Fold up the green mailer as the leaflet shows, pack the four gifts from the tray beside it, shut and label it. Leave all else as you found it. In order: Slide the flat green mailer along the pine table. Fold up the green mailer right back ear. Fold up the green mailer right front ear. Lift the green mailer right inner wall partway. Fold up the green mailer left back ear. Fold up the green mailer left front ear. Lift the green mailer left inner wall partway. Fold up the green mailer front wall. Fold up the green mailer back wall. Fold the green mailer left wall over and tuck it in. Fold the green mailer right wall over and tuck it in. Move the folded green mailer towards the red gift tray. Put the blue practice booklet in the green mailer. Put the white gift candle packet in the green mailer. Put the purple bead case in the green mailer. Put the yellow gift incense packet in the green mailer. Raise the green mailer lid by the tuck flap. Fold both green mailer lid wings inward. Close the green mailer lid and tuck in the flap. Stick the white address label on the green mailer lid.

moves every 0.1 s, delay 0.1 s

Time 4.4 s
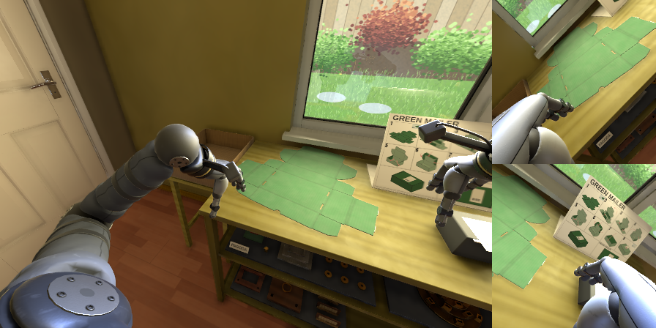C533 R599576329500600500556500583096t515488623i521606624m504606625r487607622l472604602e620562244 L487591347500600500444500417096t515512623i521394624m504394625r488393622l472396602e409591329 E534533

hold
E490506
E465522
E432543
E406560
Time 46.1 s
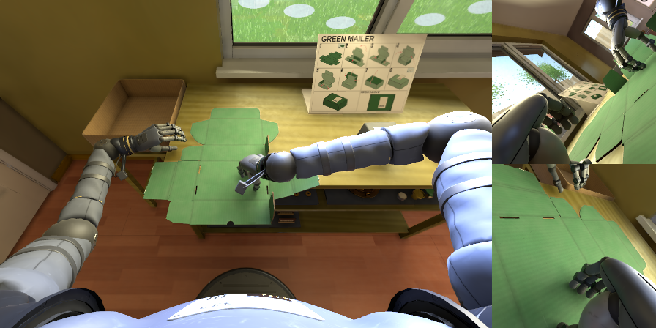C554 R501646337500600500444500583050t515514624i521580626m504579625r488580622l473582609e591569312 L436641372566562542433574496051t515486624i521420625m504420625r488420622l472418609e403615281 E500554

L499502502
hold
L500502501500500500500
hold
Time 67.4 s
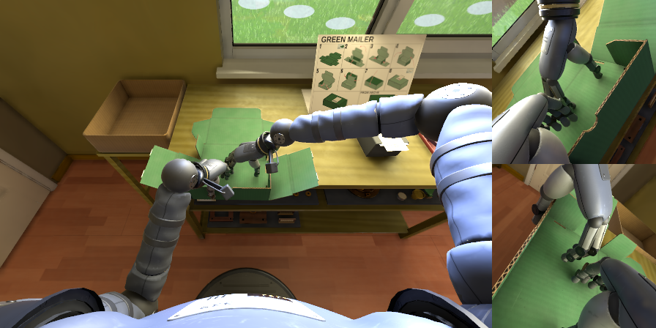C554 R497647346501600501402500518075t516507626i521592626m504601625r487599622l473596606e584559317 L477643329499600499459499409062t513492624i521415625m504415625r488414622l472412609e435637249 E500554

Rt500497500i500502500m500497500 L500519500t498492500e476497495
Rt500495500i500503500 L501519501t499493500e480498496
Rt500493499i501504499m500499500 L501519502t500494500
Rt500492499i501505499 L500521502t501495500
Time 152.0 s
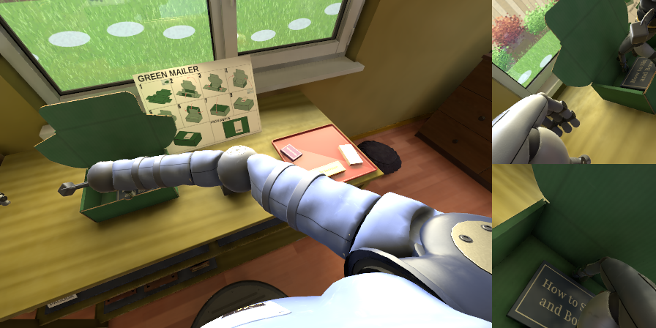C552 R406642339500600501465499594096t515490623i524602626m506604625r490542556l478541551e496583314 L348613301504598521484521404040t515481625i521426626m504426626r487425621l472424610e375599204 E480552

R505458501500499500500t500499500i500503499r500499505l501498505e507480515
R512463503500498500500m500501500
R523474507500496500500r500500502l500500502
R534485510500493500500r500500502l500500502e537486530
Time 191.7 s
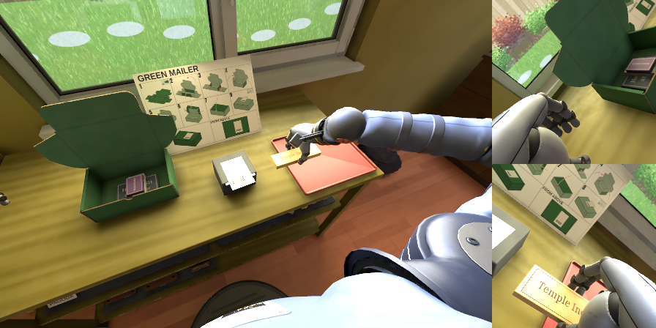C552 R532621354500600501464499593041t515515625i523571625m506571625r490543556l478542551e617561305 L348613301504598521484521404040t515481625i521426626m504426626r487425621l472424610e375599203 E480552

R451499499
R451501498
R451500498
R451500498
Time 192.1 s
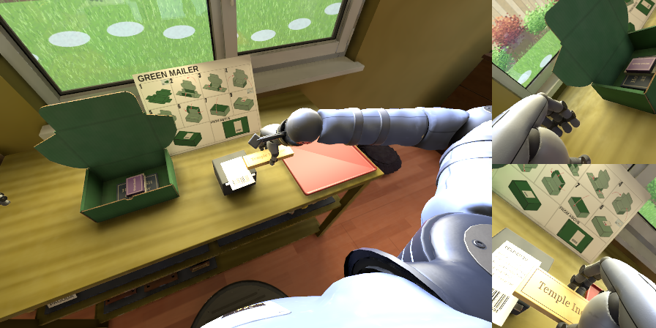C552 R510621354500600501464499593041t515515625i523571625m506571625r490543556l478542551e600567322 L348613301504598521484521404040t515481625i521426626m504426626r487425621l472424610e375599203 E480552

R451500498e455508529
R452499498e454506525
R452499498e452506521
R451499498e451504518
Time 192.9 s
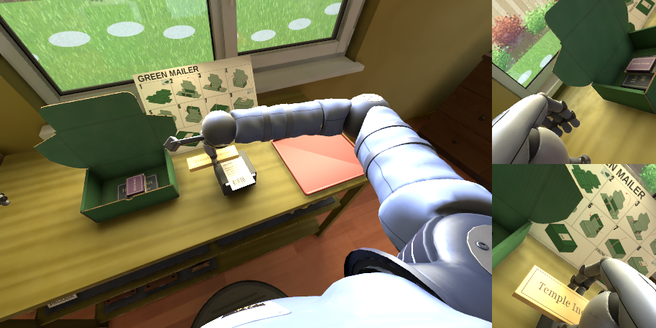C552 R466621352500600501464499593041t514515624i523571625m506571625r490543556l478542551e556571338 L348613301504598521484521404040t515481625i521426626m504426626r487425621l472424610e375599203 E480552

R451500496e452502500
R452500495e453502497
R452500493e453501494
R452501491e454500491
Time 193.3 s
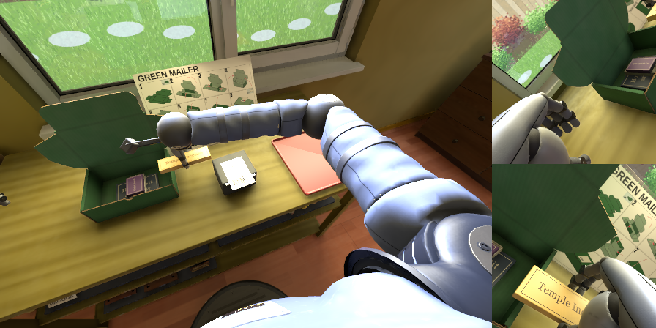C552 R445621350500600500464500593041t514515624i523571625m506571625r490543556l478542551e534572337 L348613301504598521484521404040t515481625i521426626m504426626r487425621l472424610e375599203 E480552

R453501489
R453501488
R453501488t501510499
R454502488
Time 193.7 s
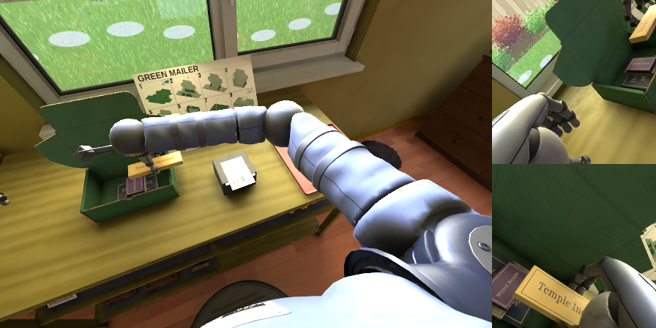C552 R423621345500600501464500593041t514515624i523571625m506571625r490543556l478542551e513572330 L348613301504598521484521404040t515481625i521426626m504426626r487425621l472424610e375599203 E480552

R458504488e461496477
R464506489
R476514493
R487523496
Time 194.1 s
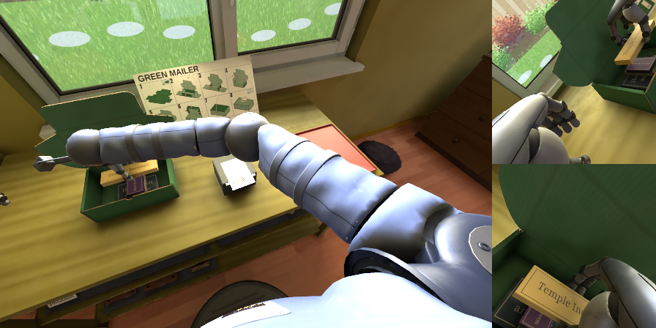C552 R408624340500600501464499593041t514515624i523571625m506571625r490543556l478542551e500572322 L348613301504598521484521404040t515481625i521426626m504426626r487425621l472424610e375599204 E480552

R495526499500499501500
R499524500
R501519501
R501514500
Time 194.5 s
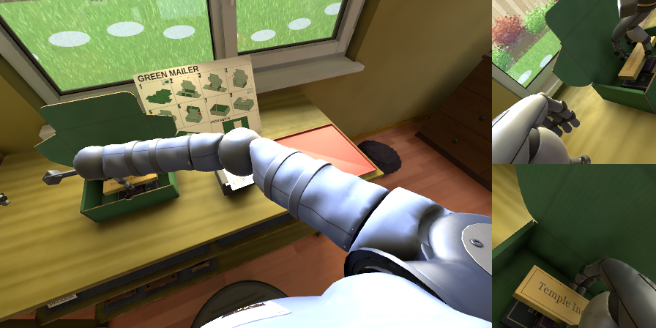C552 R406636340500600500464499593041t514515624i523571625m506571625r490543556l478542551e496578317 L348613301504598521484521404040t515481625i521426626m504426626r487425621l472424610e375599203 E480552

R501507500
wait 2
R500500500t501508499i500496499m500497499 Lt500497500i500501500m500501500r500502500l500501500
Rt500503500i500499500m500499500 Lt500498500i500502500m500502500
Rt500499500i500501500m500501500
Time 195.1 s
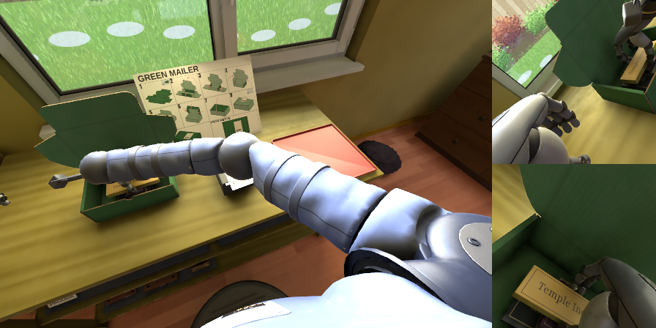C552 R406638340499600501464499593041t514515624i524571625m506572625r490543556l478542551e496579316 L348613301504598521484521404038t515479625i521427626m504427626r487426621l472424610e375599203 E480552

Rt500498500i500502500m500502500
Rt500497500i500503500m500503500
Rt500496500i500504500m500504500
Rt500497500i500505500m500505500r500499501l500500501
Rt501501500i500505500m500505500r500498504l501498503
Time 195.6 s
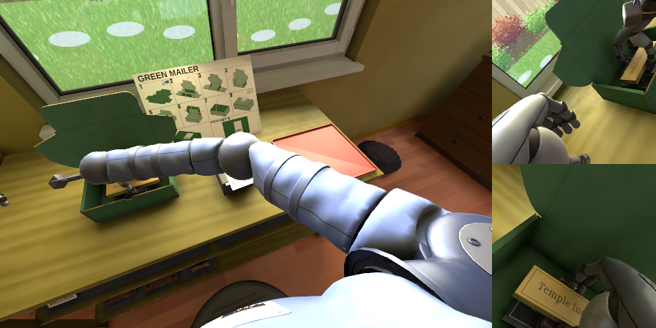C552 R406638340499600501464499593049t514511624i524575625m506576625r490543556l478542551e496579316 L348613301504598521484521404036t515479625i521428626m504428626r487427621l472424610e375599203 E480552

Rt501503500r500499503l501497504
Rr500499506l500499504
R501498500t500502500r500499505l500500503
R501490500r500500504l500500503
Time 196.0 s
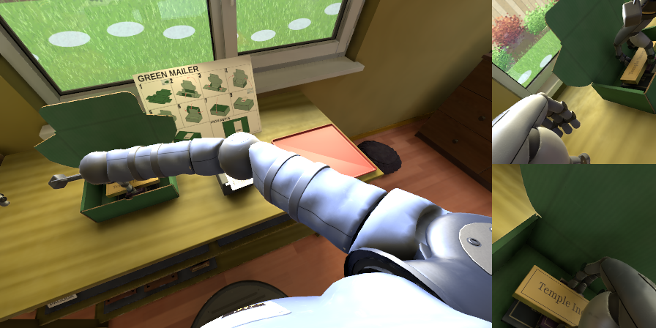C552 R406638340499600501464499593051t515513624i524579625m506580625r490541561l478540556e496579316 L348613301504598521484521404036t515479625i521428626m504428626r487427621l472424610e375599203 E480552

R500480500r500500502
R500469500r500500502l500500502e500481507
R500461500 L501500500499501500500
R501456499501500500500l501500501 L507501503498507501500
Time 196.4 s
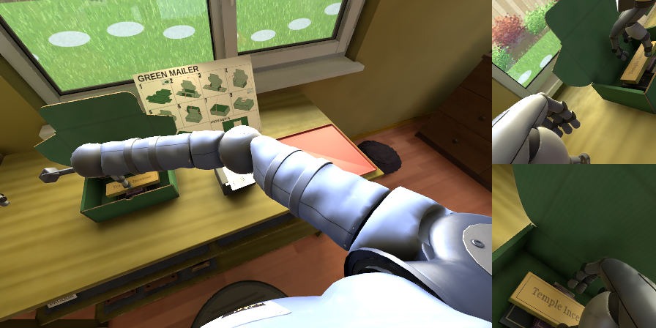C552 R406627340499600501464499593051t515513624i524579625m506580625r490541565l478540558e497572319 L348613301504598521484521404036t515479625i521428626m504428626r487427621l472424610e375598204 E480552

R501455497502500500500r500500501 L514502508498513502500
R502455497502500501500e502476506 L518503510498516502500
R502455497503500501500l500499501e501468505 L519504510497517502500
R502455496503500501500e501466504 L519504510497517502500
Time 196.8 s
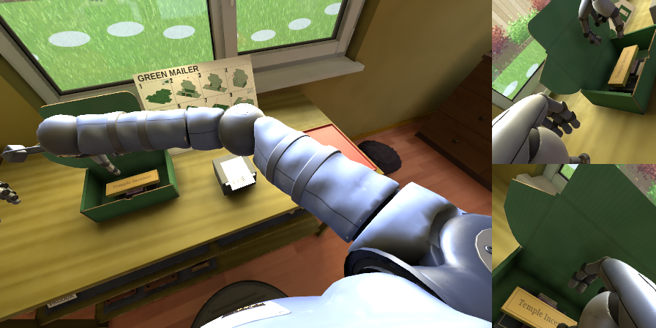C552 R407607339498600504464496593051t515513624i524579625m506580625r490541566l479540559e498561322 L354614304505599516465517408036t515479625i521428626m504428626r487427621l472424610e373597210 E480552

R502455495503500501500e500464501 L519503509497517503500
R502455496502500501500e502465500 L519503509497517503500
R501454497502500501500e500466497 L518503510497517502500
R502455497503500501500e501465495 L519504510497517502500
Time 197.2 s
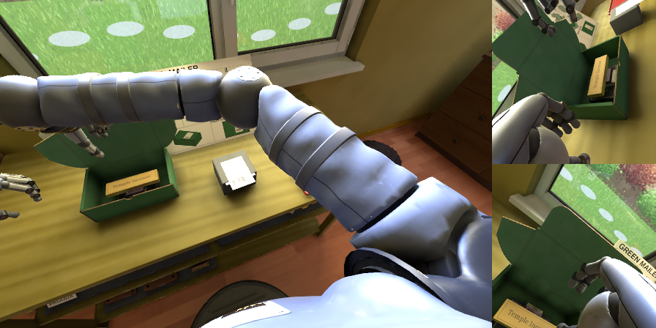C552 R407587337496600508464491593051t515513624i524579625m506580625r490541566l478539560e498546322 L363616308504599510441511420036t515479625i521428626m504428626r487427621l472424610e372597219 E480552

R502457499503500501500e501468494 L519504510497517502500
R501464507502500501500e502479496 L519503510497517502500
R500473516502500501500e501487497 L519503510497516502500
R500485528 L519504511497516502500
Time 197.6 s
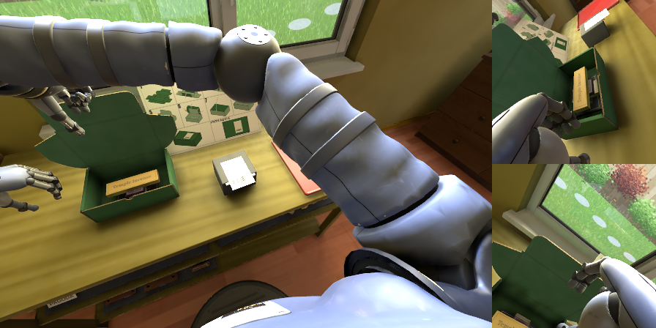C552 R407570339495599512464487592051t515513624i524579625m506580625r490541566l478539560e499535320 L371618313503600505422505438036t515479625i521428626m504428626r487427621l472424610e373596230 E480552

R499495537 L518505511497516502500
R498501540 L517510512498515502500
R498503537 L516516512498512502500
R499503528 L511518510499506501500
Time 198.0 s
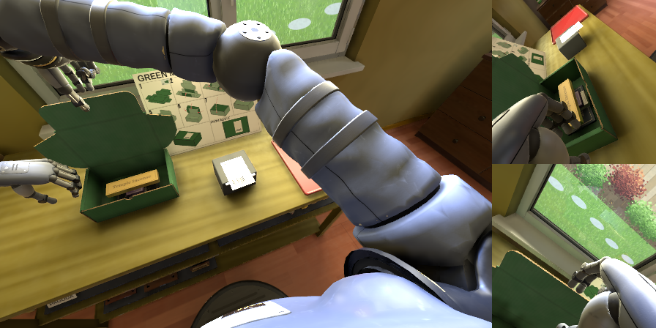C552 R407567355495599513464487592051t515514624i524579625m506580625r490541566l478539560e498537319 L379622317500600500409500458036t515479625i521428626m504428626r487427621l472424610e375597240 E480552

R499502518 L506516508
R499501509 L502510504
R500500502
hold
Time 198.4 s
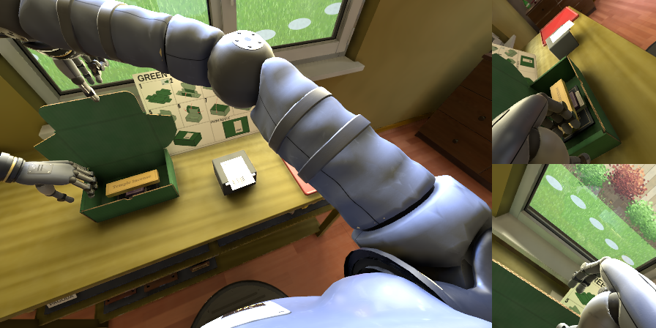C552 R406568362495599513464486592051t515514624i524579625m506580625r490541566l478539560e497538319 L381627320500600500408500461036t515479625i521428626m504428626r487427621l472424610e377598242 E480552

hold
R500505500t500504500i500496500m500496500 L500506499t500495500i500505500m500505500r500504500l500503500
R499510501t500505500i500495500m500495500 L500513499i500506500m500506500r500505500
R499513501t500505500i500495500m500495500 L500516500t500495500i500506500m500506500l500504500
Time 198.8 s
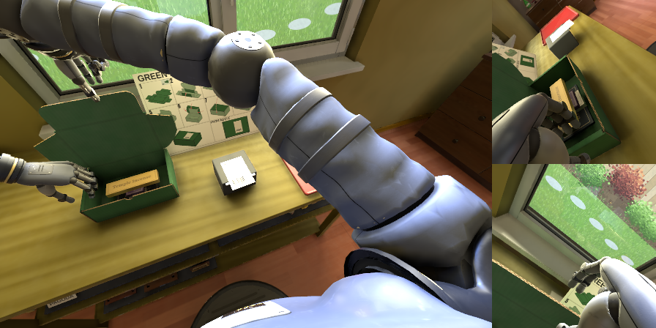C552 R406570362495599513464486592047t515515624i524577626m506578625r490541566l478539560e497539319 L381629320500600500408500461032t515477625i521430626m504430626r487429621l472426610e377599241 E480552

R500512501501500500500t500504500i500495500m500495500 L501516500t500495500i500506500m500506500r500505500l500504500
R500512501t500504500i500495500m500495500 L501517499t500495500i500506500m500506500r500505500l500504500
R500512501t500504500i500495500m500495500e502504502 L500517499t500495500i500506500m500506500l500505500
R499511501t500504500i500495500m500495500e502503501 L500515500t500495500i500506500m500506500r500505500l500505500
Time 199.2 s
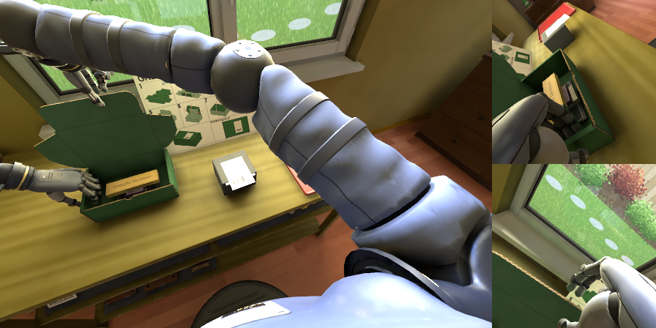C552 R406575362495599514464485592036t515520624i524571626m506571625r490541566l478539560e497542320 L381637320500600500408500461018t515471625i521438626m504438626r487435621l472431610e379602240 E480552

R500509501t500504500i500495500m500495500e501503501 L501512499t500495500i500506500m500506500r500505500l500506500
R500506500t500504500i500495500m500495500 L501507499t500495500i500507500m500506500r500505500l500506500
Rt500504500i500494500m500495500 L500501500t500495499i500507499m500507499r500505500l500506500
Rt500504500i500494500m500495500 Li500503499m500502499r500508500l500510500
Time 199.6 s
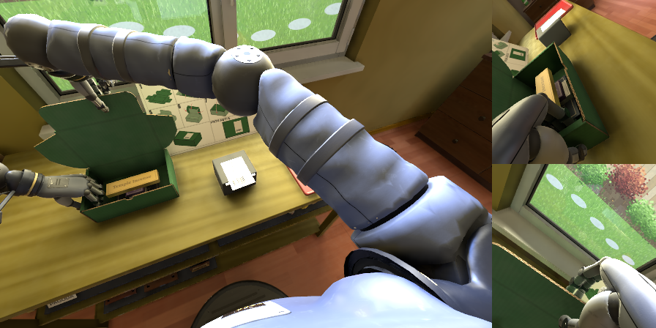C552 R406579363495599514464485592025t515525624i524565626m506565626r490541566l478539560e497543320 L381641320500600500408500461007t515466625i521444626m504444626r487441621l472438610e379603240 E480552

R500499500500499500500t500504500i500494500m500495500 Lt501487495i499506497m500503497r500509500l500509499
Rt500504500i500494500m500495500 Lt502480492i499509495m501505496
Rt500504500i500494500m500495500 Lt502477491i499510496m501506497r501504498l501502499
Rt500504500i500494500m500494500 Lr502505498
